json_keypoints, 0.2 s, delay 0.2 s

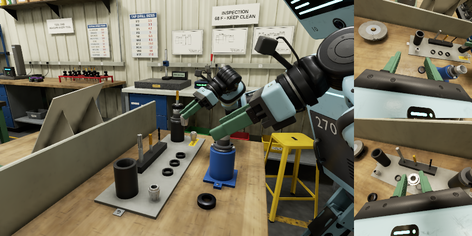R 558 -165 183, 77 14 -62, 18 -98 0, 31. L 506 210 263, 74 -34 -58, -43 -90 0, 62. Camera 598 583 393, -1 -96 -29, -100 2 0
{"right": {"points": [464.9, -181.8, 256.9, 553.2, -140.0, 182.6, 562.3, -190.2, 182.7]}, "left": {"points": [417.8, 250.9, 332.6, 488.6, 172.6, 262.4, 523.6, 246.8, 262.8]}}

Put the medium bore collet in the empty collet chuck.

{"right": {"points": [411.3, -127.1, 310.7, 499.2, -91.7, 236.5, 504.8, -111.4, 236.5]}, "left": {"points": [417.6, 251.1, 332.6, 488.4, 172.8, 262.4, 523.4, 246.9, 262.7]}}
